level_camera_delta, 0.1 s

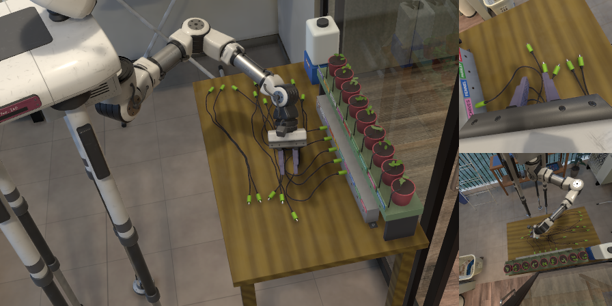R 58 1247 1114, 0 82 -57, -100 -1 0, 29. Base. Camera 1335, -7 72 69, 100 10 0

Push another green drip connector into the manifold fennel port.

R487508498500520500500 B500500500
